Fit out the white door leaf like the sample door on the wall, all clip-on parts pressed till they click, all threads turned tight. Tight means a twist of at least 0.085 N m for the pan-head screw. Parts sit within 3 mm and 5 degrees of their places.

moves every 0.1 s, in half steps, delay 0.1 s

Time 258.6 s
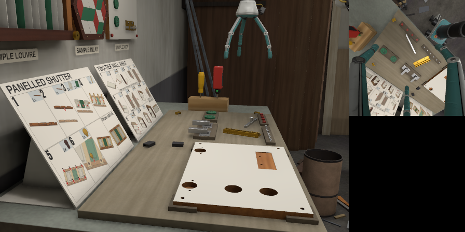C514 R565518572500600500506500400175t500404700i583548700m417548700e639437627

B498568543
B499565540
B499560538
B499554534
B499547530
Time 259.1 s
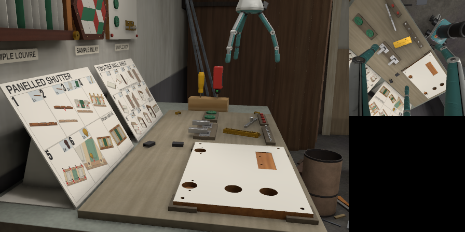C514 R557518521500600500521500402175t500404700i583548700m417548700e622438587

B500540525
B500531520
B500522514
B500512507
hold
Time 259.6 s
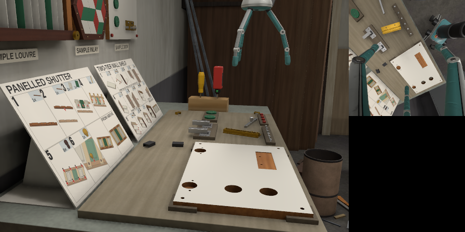C514 R556518496500600500528500404175t500404700i583548700m417548700e615440564

hold
hold
hold
hold
hold
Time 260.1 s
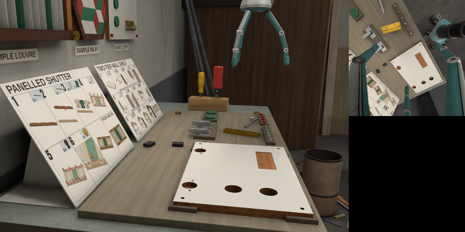C514 R556519497500600500528500404175t500404700i583548700m417548700e615440563

R505498493 B500500500
R503510496e506502499
R502528498e511502495
R502548500e511508491
R502560498e510516489
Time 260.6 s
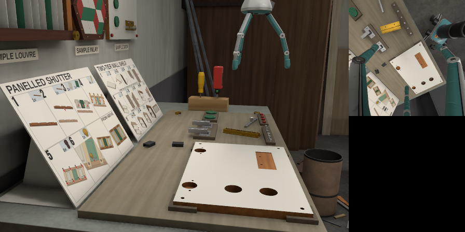C514 R556521496500600500528500404175t500404700i583548700m417548700e615438561

R502560498e507526491
R502556498e507532493
R502554498e505536495
R502550498e505534495
R502548498e505532495
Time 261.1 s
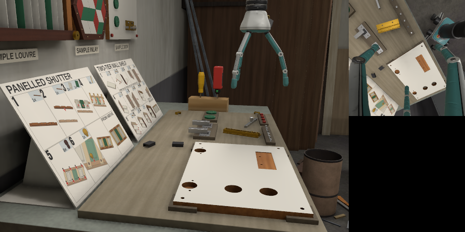C514 R556535496500600500528500404175t500404700i583548700m417548700e616441559

R502540498e507528493
R502528498e511522491
Re509508491
hold
hold
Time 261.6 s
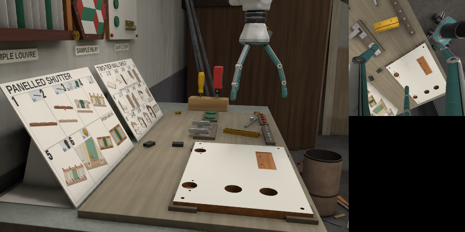C514 R556542497500600500528500404175t500404700i583548700m417548700e618445556

hold
hold
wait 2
R504496501500498500500
R503496505500496500500
R505494511502492502500
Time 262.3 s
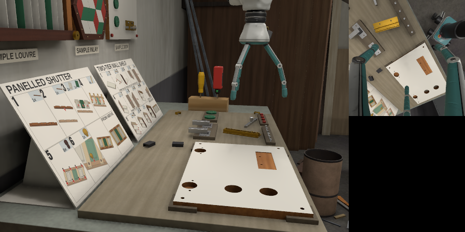C514 R556542497500600500529500404175t500404700i583548700m417548700e618444556

R504490517502486502500e517504510
R507488521504482503500e521504511
R508486527504476503500e526504514
R510486534504472503500e530510516
R511484540504468501500e535512521
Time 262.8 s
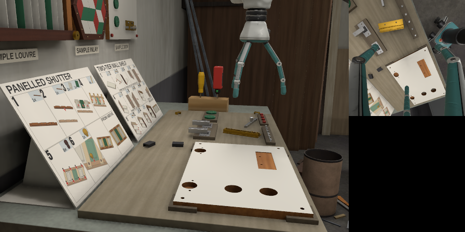C514 R556540501499600501539502408175t500404700i583548700m417548700e621445557

R512484544506464501500e537514521
R514484548506460501500e541516522
R515484551506456501500
R519484551506452501500
R521486551506450499500
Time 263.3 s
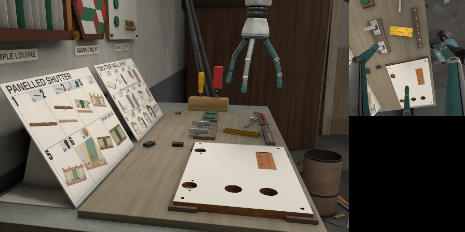C514 R558537511497600504562505422175t500404700i583548700m417548700e630447561

R523488552506446499500e547530525
R525490550505444497500e547536527
R526494548505440497500e549542529
R528496546505436497500e545542524
R529500542505434497500e543546524
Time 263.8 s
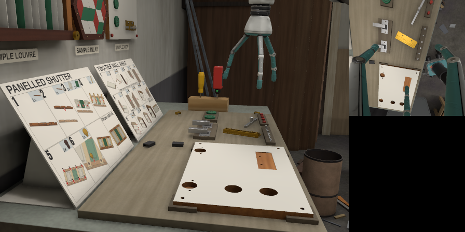C514 R563535522496600505588506453175t500404700i583548700m417548700e640453567

R527502538503432496500e541548522
R528506534501432494500e537552521
R526508530501430494500e532554518
R525510526501430494500e526552516
R523512521501430496500e522554513
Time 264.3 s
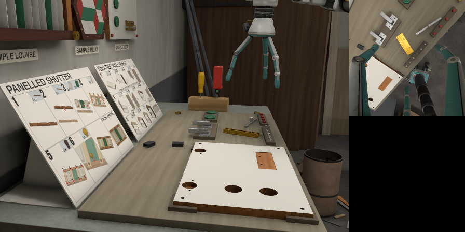C514 R568536530496600505600504496175t500404700i583548700m417548700e649463571

R522514517501430496500e520556513
R519514511501430496500e516556512
R517514508501430496500e511554510
R514514504499432496500e507548507
R512512502499434496500e505548507
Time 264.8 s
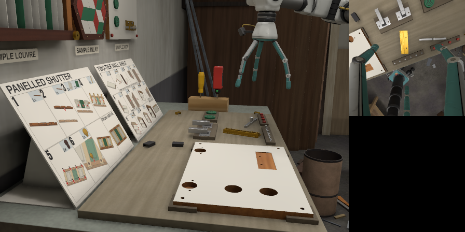C514 R572540535498600503586501552175t500404700i583548700m417548700e653475574

R510512499499438496500e505546507
R506510497498442498500e501542504
R506510497498446498500e498538502
R505508497500450498500e496534501
R505506497500454498500e498530502
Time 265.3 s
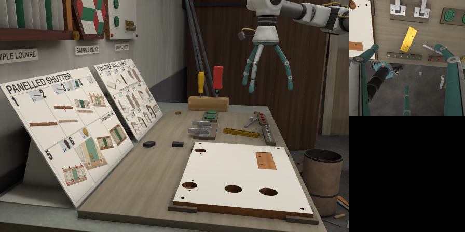C514 R574543535499600500554500584175t500404700i583548700m417548700e653485575

R503506494500460500500e496526499
R503504494500464500500
R503502494500470500500e498518500
R501500494500476500500
R501500496500484500500
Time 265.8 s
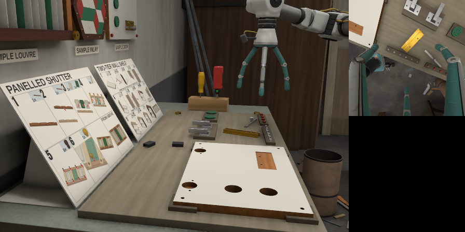C514 R574545535500600500526500597175t500404700i583548700m417548700e651490575

R503500496500490500500e500512500
Re504512501
R502498498
hold
hold
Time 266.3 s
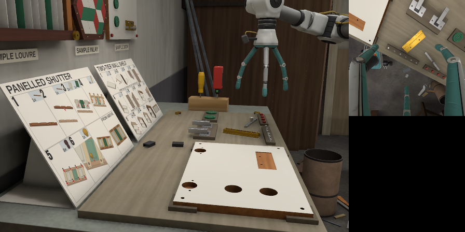C514 R574545534500600500518500598175t500404700i583548700m417548700e651492575

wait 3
R503494496
R505494495
hold
hold
R502498498
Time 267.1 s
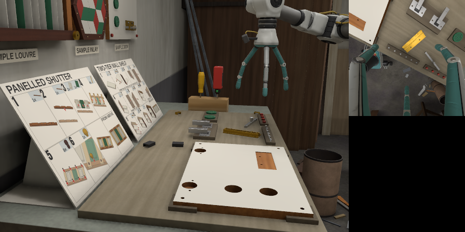C514 R575545534500600500518500598175t500404700i583548700m417548700e651492575

hold
R502500500t500502500i498499500m502499500
R510508517t500508500i493496500m507496500
R519522539t500512500i490494500m510494500
R531540567t500511500i490495500m510495500
R540552588t500511500i491495500m509495500
R544560603500500500500t500511500i491495500m509495500e592508490
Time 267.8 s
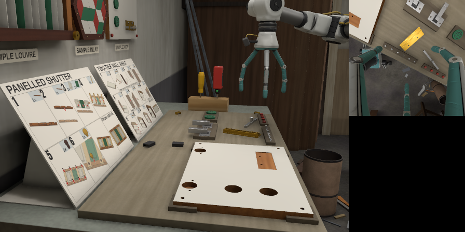C514 R577548540500600500518500598154t500416700i572542700m428542700e657492575

R546564607t500511500i491494500m509494500e586512490
R546570605t500511500i491494500m509494500e579514487
R543572601t500511500i491494500m509494500e564512487
R539580584t500511500i490495500m510495500e548512488
R530578565t500511500i490495500m510495500e529510492
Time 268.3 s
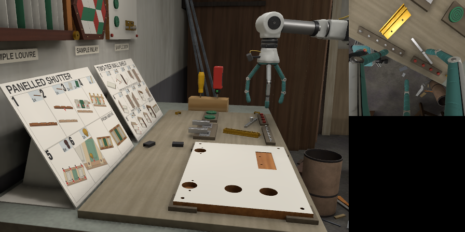C514 R585561560500600499518501598123t500433700i559534700m441534700e675494573

R519570539t500511500i490495500m510495500e515512496
R511556522t500511500i490494500m510494500
R505534507t500512500i490494500m510494500
Rt500512500i490494500m510494500
Rt500512500i490494500m510494500
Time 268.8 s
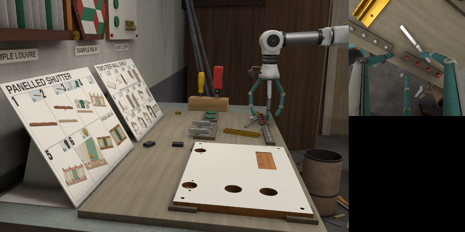C514 R590577572500600500518500598083t500453700i542524700m458524700e680496572

Rt500512500i490494500m510494500
Rt500513500i489494500m511494500
Rt500513500i489494500m511494500
Rt500513500i489494500m511494500
R498496498t500506500i489493500m511493500
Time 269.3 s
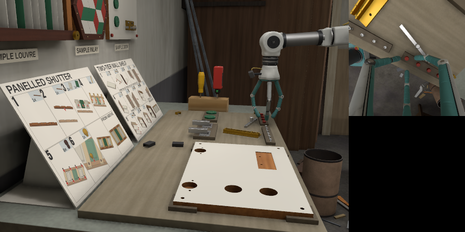C514 R590578572500600500518500598047t500472700i527516700m473516700e680496572

Rt500506500i495497500m505497500
Ri495497500m505497500
R498498498t500508498i493496497m507496497
Rt500500499i498499500m502499500
Rt500498500
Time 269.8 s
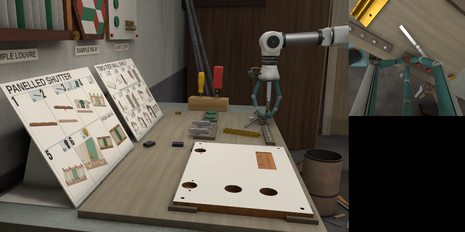C514 R590578572500600500518500598020t500485700i515509700m485509700e679496572

Rt500497501
R501500496
R499504496
R497508495
R497510495
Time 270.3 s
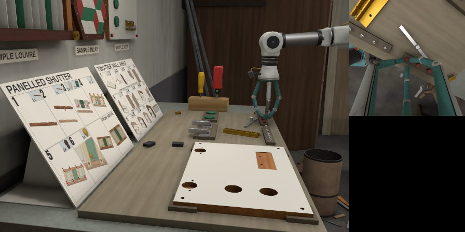C514 R590578572500600500518500598018t500484699i514508700m486508700e679496572

R497510495
R497510495
R497512495
R499512496
R499512496
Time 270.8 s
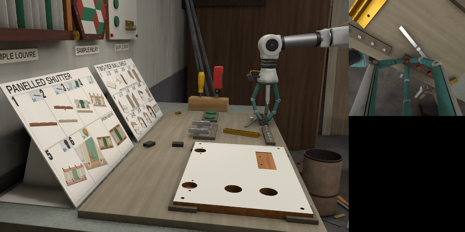C514 R589581571500600500518500598018t500484699i514508700m486508700e678497572

R500510498
R500498498
hold
hold
hold
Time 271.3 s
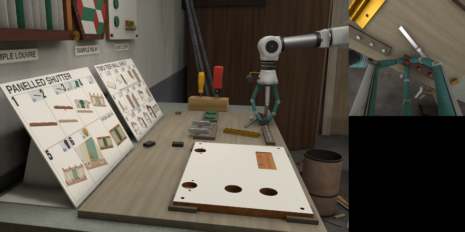C514 R589582571500600500518500598018t500484699i513508700m486508700e678496572

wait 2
Rt500502500i498499500m502499500
Rt500505500i496497500m505497500
Rt500505500i495497500
Rt500505500i495497500m505497500
Rt500502499i497498499m503498499
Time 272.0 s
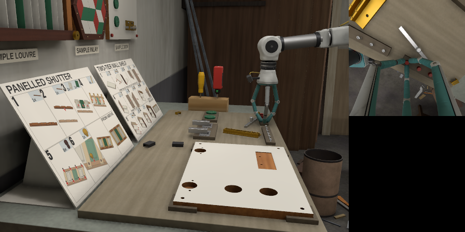C514 R589582571500600500518500598011t500488700i511506700m489506700e678496572

Rt500504498i494496497m506497497
R500498498
R500490498i495497498
R500480498
R501466496
R497454492
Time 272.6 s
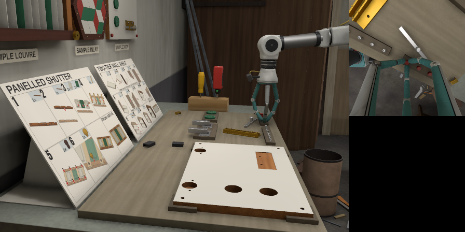C514 R589580571500600500518500598010t500489699i510506700m490506699e678496572

R488442470e483496504
R473434446e467494508
R457444415e442500512
R446462394
R440482379
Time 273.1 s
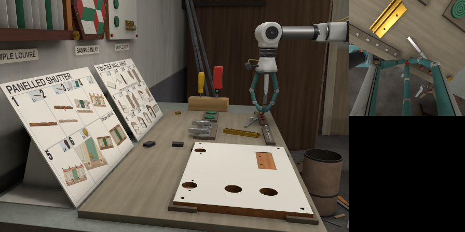C514 R584569562500600500518500598010t500489699i510506700m490506699e674495573

R436492374
R436496374e388496507
R436498374e383498502
R438498375
R438498375m504496499
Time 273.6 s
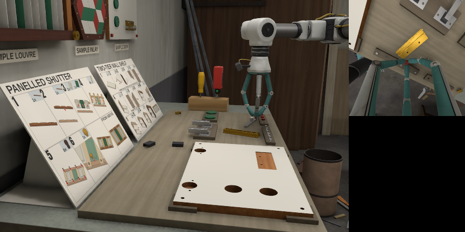C514 R570568535500600500518500598010t500489699i510506700m490506699e652493575

R438498375
R438498375
R438498375
R438496375
R438496375m506497498
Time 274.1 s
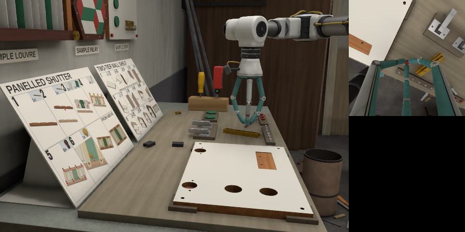C514 R556568509500600500518500598010t500489699i510506700m489505700e623491570

R438496375e377490437
R438498375e382486429
R438496376
R440496377
R440496377
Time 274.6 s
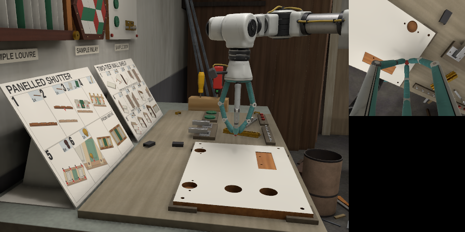C514 R542568482501600500518499598010t500489699i510506700m490506700e595489556

R440498375
R438498375
R440498375
R440498377
R440496377
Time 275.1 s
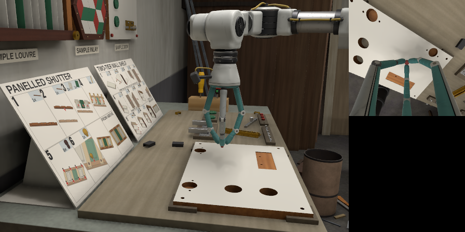C514 R528568455501600500518499598010t500489699i510506700m490506700e574488534

R440496377
R440498375e448498376
R440498375
R438498376
R440500377
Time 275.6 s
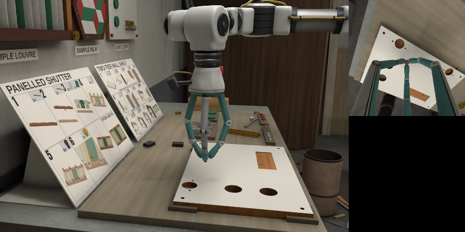C514 R514568429501600500518499598010t500489699i510506700m490506700e561488507

R445510387
R453520401
R467528431
R482532457
R493524481
